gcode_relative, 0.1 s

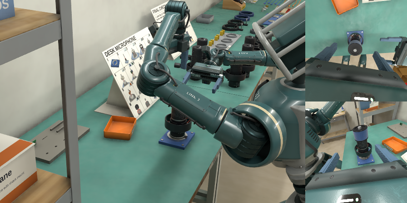R 414 -50 173, -28 93 -26, 96 29 0, 110. L 440 80 268, 0 0 -100, 0 -100 0, 110. Base. Camera -403 1163 795, 59 -68 -43, -75 -66 3

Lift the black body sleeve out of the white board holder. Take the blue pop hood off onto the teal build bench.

T1 G91 G1 X3.2 Y7.4 Z-2.0 A0.0 B0.0 C0.0 S70.0
T2 G91 G1 X-0.6 Y0.8 Z0.0 A0.0 B0.0 C2.0 S82.0
